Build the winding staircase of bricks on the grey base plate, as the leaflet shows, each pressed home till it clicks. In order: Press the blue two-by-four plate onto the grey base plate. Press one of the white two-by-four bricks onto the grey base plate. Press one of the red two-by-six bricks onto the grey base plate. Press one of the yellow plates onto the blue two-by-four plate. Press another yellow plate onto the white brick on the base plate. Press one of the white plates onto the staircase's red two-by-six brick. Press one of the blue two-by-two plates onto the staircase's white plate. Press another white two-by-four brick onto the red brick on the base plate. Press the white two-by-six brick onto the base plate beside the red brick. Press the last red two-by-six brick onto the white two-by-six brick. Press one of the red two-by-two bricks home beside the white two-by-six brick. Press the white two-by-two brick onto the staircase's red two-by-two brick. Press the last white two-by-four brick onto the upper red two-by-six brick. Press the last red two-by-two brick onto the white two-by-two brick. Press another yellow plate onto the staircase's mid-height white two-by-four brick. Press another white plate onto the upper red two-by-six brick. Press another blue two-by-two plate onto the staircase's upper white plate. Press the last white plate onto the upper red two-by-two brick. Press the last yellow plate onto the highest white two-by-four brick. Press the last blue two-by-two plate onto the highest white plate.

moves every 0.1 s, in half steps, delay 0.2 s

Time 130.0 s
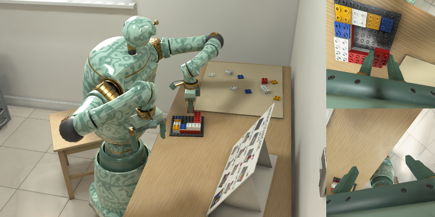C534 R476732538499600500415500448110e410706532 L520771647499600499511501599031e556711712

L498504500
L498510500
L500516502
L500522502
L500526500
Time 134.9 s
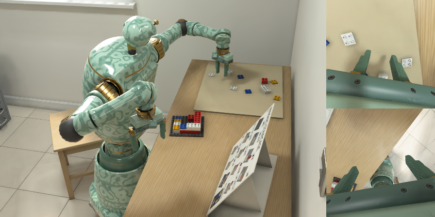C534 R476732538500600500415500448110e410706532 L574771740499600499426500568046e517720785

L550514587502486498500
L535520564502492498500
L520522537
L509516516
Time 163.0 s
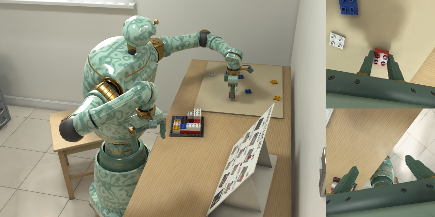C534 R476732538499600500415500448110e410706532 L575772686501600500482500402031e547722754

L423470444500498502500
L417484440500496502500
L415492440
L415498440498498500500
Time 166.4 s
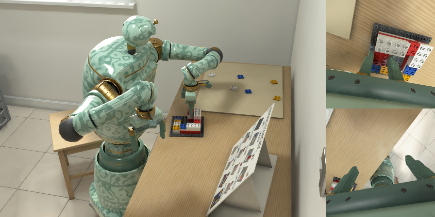C534 R476732538500600500415500448110e410706532 L521773646499600499489499401031e555731711

L500500502500500500510
hold
hold
L498498500
L498494500
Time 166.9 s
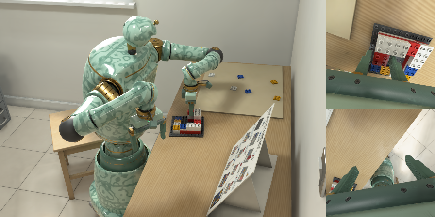C534 R476732538500600500415500448110e410706532 L521773647499600499490499401041e555731711

L500482500498500498500
L502468500498500496500
L510464503498500496500
L524468507496500494505
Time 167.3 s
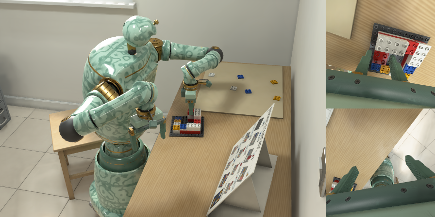C534 R476732538500600500415500448110e410706532 L521770647501600498490499401041e556728710

L553480519496502492500
L583488528497504490500
L598494535497506490500
L604496537495510488500
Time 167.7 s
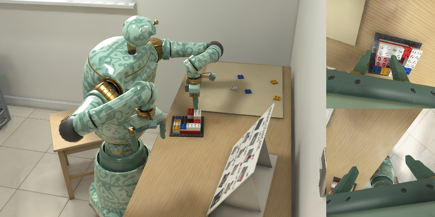C534 R476732538500600500415500448110e410706532 L535765651507600495487496401046e556723719

L606498537495512486500
L606498535497512486500
L608498536497510486500
L608498536495510486500
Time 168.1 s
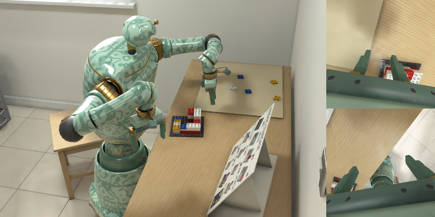C534 R476732538500600500415500448110e410706532 L555765657515599492480495402046e554721734

L606498537497510486500
L606498537497512484500
L606498535497512484500
L606498535497510484500
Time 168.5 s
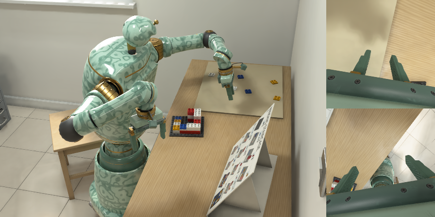C534 R476732538500600500415500448110e410706532 L578764665524596487471495404046e552720743

L606498535497510484500
L608498536497510484500
L608498536499510484500
L608500536499510484500
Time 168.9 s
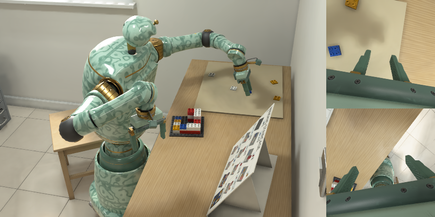C534 R476732538500600500415500448110e410706532 L601764672533593483464496407046e550722747

L606504533499510484500
L604510533497510484500
L597526531497506486500
L585540526497502486500
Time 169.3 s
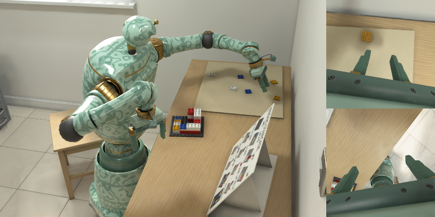C534 R476732538500600500415500448110e410706532 L624765680541589479456499410046e551723744

L557544515497500488500
L526538505496500492500
L506522500
hold
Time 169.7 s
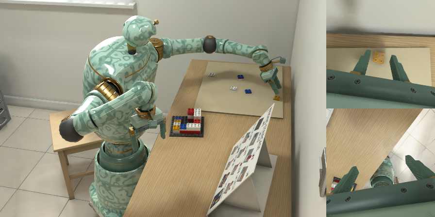C534 R476732538499600500415500448110e410706532 L637775684547585477456500410046e552729740

hold
hold
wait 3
L498498498
hold
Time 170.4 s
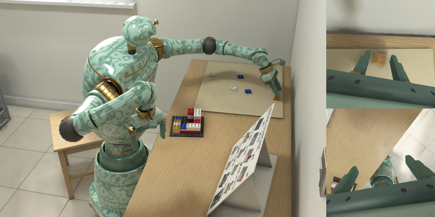C534 R476732538499600500415500448110e410706532 L637775684547585477456500410046e552729740

hold
hold
L498504498
L498512498
L498524498
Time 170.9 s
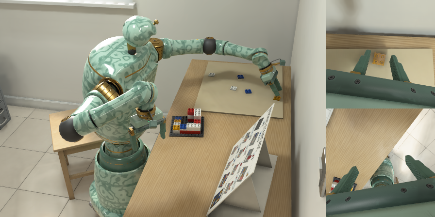C534 R476732538499600500415500448110e410706532 L637775683547585477456500410046e552729740

L498530500
L498528500
L500518502
L500508502
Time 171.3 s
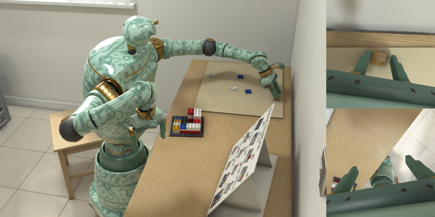C534 R476732538499600500415500448110e410706532 L636781683547585477456500410046e552732740

hold
L498500500
hold
L500498500500502498474
L500498502
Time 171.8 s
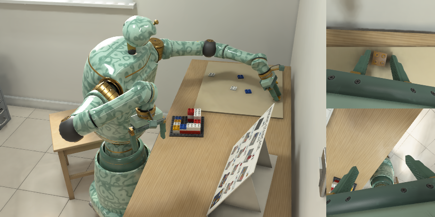C534 R476732538500600500415500448110e410706532 L636782683547585477456500410046e552733740

L498498502500500500500
L498498500
hold
L494492498
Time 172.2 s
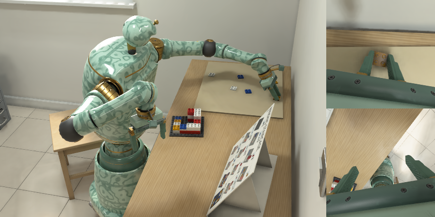C534 R476732538499600500415500448110e410706532 L636782683547585477455500411031e552733740

L482484495
L457482486
L431486476
L415492470
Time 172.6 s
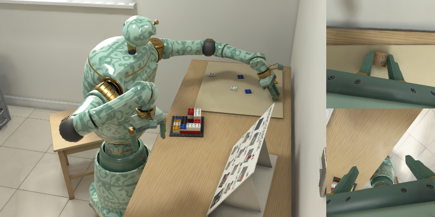C534 R476732538499600500415500448110e410706532 L632780682548585476455500411031e551732743

L410498467
L406500467
L404502467
L408504467
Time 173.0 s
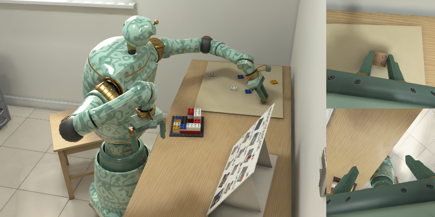C534 R476732538499600500415500448110e410706532 L611779674548584476455500411031e548731750

L415508470
L439510479
L463512486
L482512493
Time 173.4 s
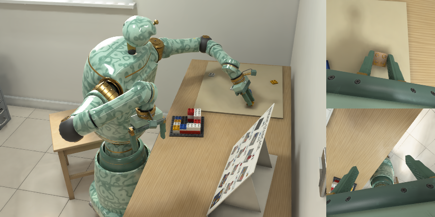C534 R476732538499600500415500448110e410706532 L596780669548585476455500411031e547732752

L494510498
L498506500
hold
hold
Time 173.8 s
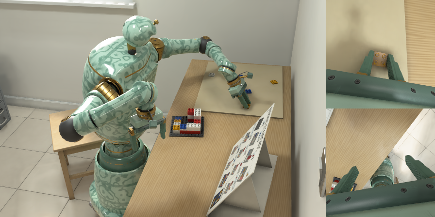C534 R476732538500600500415500448110e410706532 L594782668547585476455500411031e547733752

L500502500500498500515
hold
L500498500
hold
L498498502502500502500
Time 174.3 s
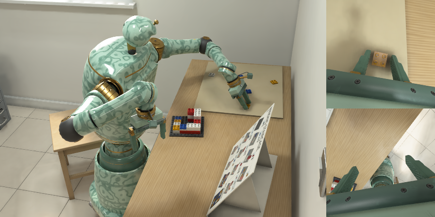C534 R476732538499600500415500448110e410706532 L594783668547585477456500410046e547733751

L498500502504500506500
L498500500505500512500
L498500502509500520500
L498502502513500527500
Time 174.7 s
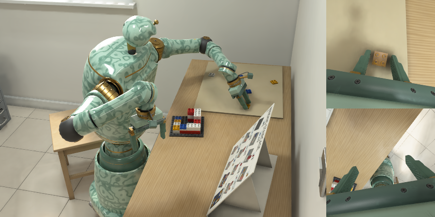C534 R476732538500600500415500448110e410706532 L594783668545587478456500410046e548733750

L498500502515500529500
L496500502514500531500
L494500502514500531500
L496498502515500529500
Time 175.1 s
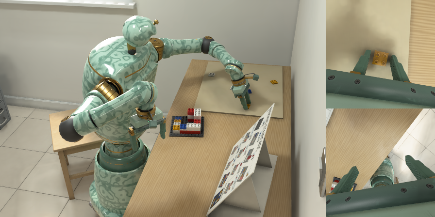C534 R476732538499600500415500448110e410706532 L594783669524596488456500410046e551730743

L496498502515500529500
L496498502513500525500
L496498500507500516500
L498498500504500508500
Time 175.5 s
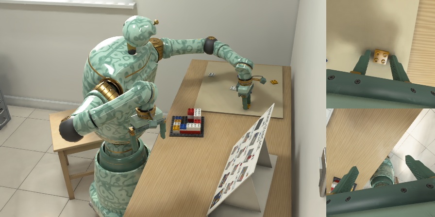C534 R476732538499600500415500448110e410706532 L593783669506600497455500410046e554726734

hold
hold
hold
hold
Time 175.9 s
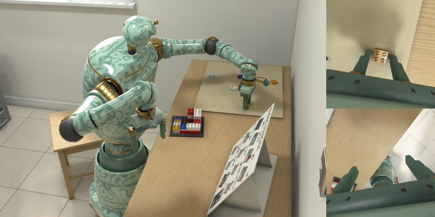C534 R476732538499600500415500448110e410706532 L593783669500600500455500411046e555726732

hold
L500500502
hold
hold
L500498502
hold
L500498500500500500474
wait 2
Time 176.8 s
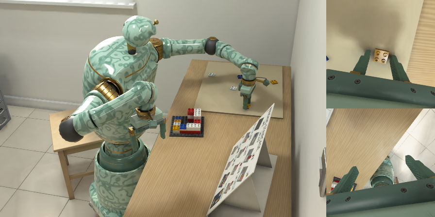C534 R476732538499600500415500448110e410706532 L593783669500600500455500410046e555726732

hold
L498496502
L498484500
L494466498
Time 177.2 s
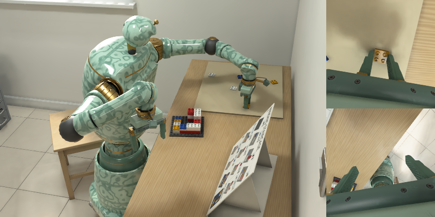C534 R476732538499600500415500448110e410706532 L593783669500600500455500411031e555726732

L483442489
L467426478500498500500
L446430461500494502500
L428448450500490502500
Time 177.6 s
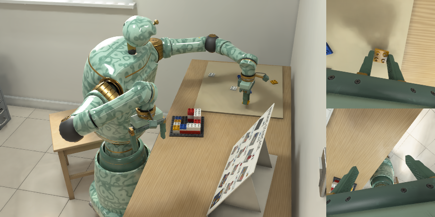C534 R476732538499600500415500448110e410706532 L588770666501600500456500410031e555720732

L419468444500488500500
L415482440500486500500
L413492438500484502500
L413498438500484502500
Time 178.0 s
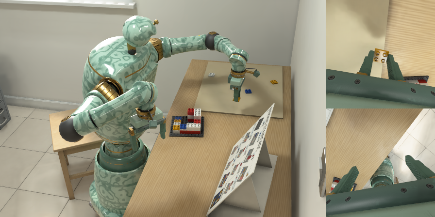C534 R476732538499600500415500448110e410706532 L573764655501600500464500407031e556717726

L413500437500484502500
L413500439500486500500
L413500439498486500500
L413500439498486502500
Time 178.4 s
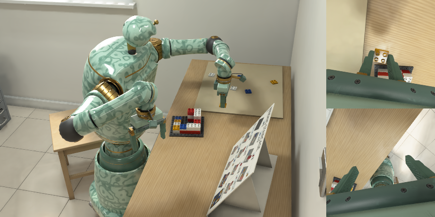C534 R476732538499600500415499448110e410706532 L552764640500600500476500403031e556719715

L413502437500484502500
L415506438500486500500
L421516444498490500500
L432522452498494500500
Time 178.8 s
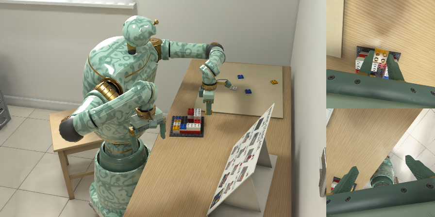C534 R476732538499600500415499448110e410706532 L536764629500600500486500401031e554721699

L457526472
L483528489e493530486
L496518498
hold
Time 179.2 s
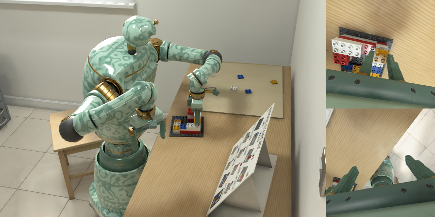C534 R476732537500600500415500448110e410706532 L526770622500600499488499401031e551726690

hold
L500504502
L500508502500498500500
L498508500
L498506500
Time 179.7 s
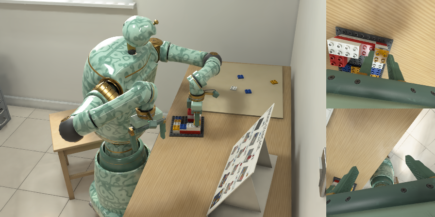C534 R476732538500600500415500448110e410706532 L526771622500600499489499401031e551728690

L500506500
L500506502
L500510500
L500516500
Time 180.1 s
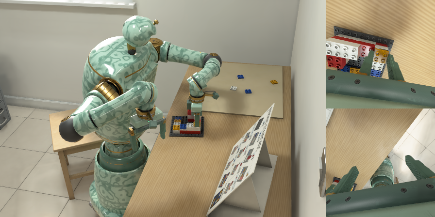C534 R476732538500600500415500448110e410706532 L526773622500600499489499401031e551729690

L500520500
L500522500
hold
L500516500
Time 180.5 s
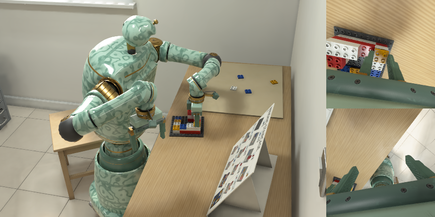C534 R476732538500600500415500448110e410706532 L526774622500600499489499401031e551729690

hold
hold
L500506500
L500500502498500500510
L500500502498500500509
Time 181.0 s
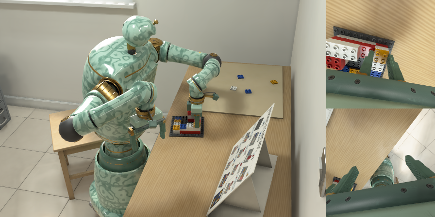C534 R476732538500600500415500448110e410706532 L526774622500600500489500401031e551729690

hold
hold
L498496500
L498482500
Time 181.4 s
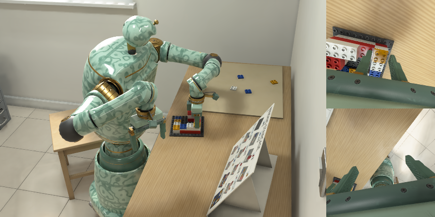C534 R476732538500600500415500448110e410706532 L526774622500600500489500401040e551729690

L500468500
L506464508
L513468523500500500506
L530478550500502500500
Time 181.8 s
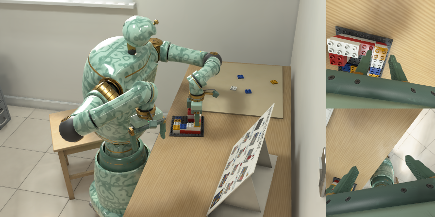C534 R476732537500600500415500448110e410706532 L527768623500600499489499401040e551726691

L544490576500504500500
L553496591500506500500
L557496595500508500500
L557498595502510500500
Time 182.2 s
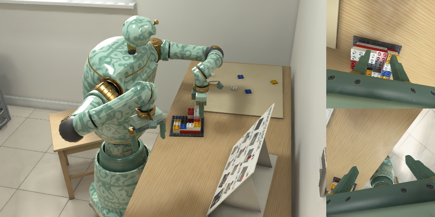C534 R476732538500600500415500448110e410706532 L537766639500600499486499401046e555724706

L557500597502510500500
L557500599502510502500
L559498597502510502500
L557498595502510500500e477496595
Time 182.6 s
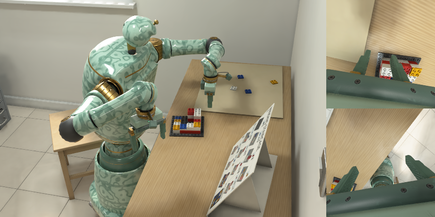C534 R476732538500600500415500448110e410706532 L549766659500600499479499402046e555722729

L557500597502510500500
L557500597502510500500
L559500597500510500500
L559498595500508498500
